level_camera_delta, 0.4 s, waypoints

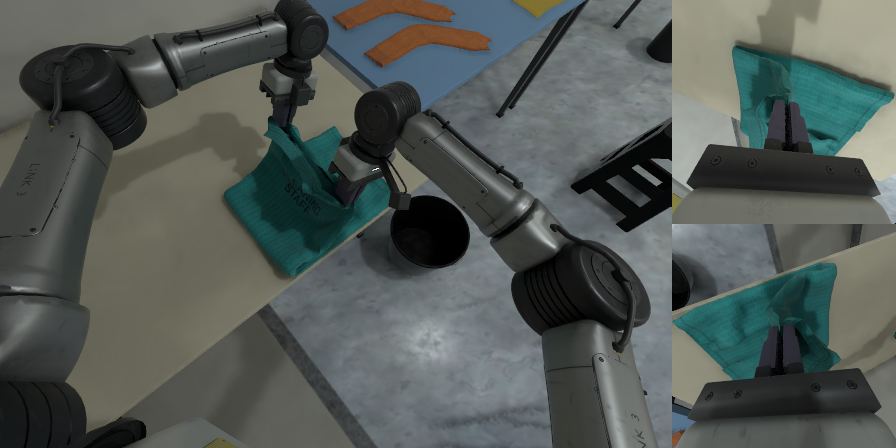R 21 493 280, -30 93 -23, -74 -38 -55, 4. L -111 493 462, -30 92 -23, 74 38 55, 4. Base. Head 26 66. Camera 652, 0 92 40, 100 0 0

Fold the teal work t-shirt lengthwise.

R500499499499500501496 L499499499500500501496 B500500500 E500500
